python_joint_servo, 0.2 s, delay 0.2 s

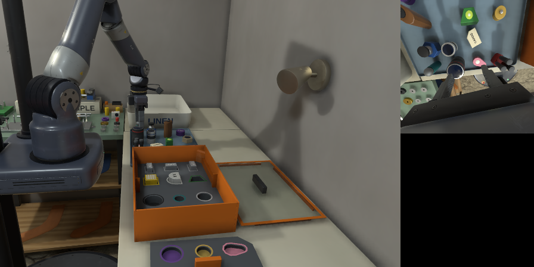R joints -53 38 100 -1 43 44, 305 321 122, 1 -1 -100, 16 -99 1, 67. Torso joints 503. Base. Camera 269 -869 533, 23 90 -36, 97 -22 7
arm.servo_j([-0.924, 0.661, 1.740, -0.018, 0.746, 0.772])
arm.gripper.move(0.067)
torso.move(0.503)
base.move(0.000, 0.000, 0.000)

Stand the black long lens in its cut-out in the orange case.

arm.servo_j([-0.975, 0.733, 1.661, 0.000, 0.753, 0.801])
